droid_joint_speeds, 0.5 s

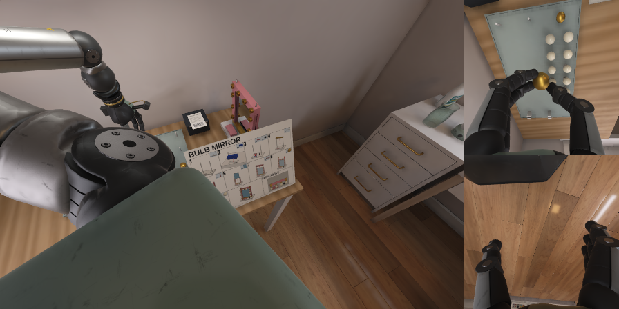R joints 10 25 -115 38 -2 -18 111, 92 -351 371, 0 -12 -99, 100 4 -1, 126, tips 0 -79 143, 23 77 145, 0 78 144, -23 78 145. L joints 58 131 -81 113 -65 10 135, 139 667 990, 2 6 -100, -52 -85 -6, 18, tips 0 17 144, 23 -14 146, 0 -19 146, -23 -78 145. Torso joints 768. Base. Head 49 53. Camera 100 58 1486, 40 45 -80, 75 -66 0

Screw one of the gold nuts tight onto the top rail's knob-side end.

[0.01, 0.01, 0.00, 0.02, 0.00, -0.01, 0.00, 0.00, 0.000, 0.000, 0.000, 0.000, 0.000, 0.000, 0.000, 0.000, 0.000, 0.000, 0.000, 0.000, -0.61, -0.34, 0.94, -0.02, -0.16, 0.18, -0.28, 0.97, 0.000, 0.007, 0.005, 0.000, -0.006, 0.002, 0.000, -0.006, 0.002, 0.000, 0.000, 0.000, -0.002, 0.000, 0.000, 0.000, 0.00, 0.00]
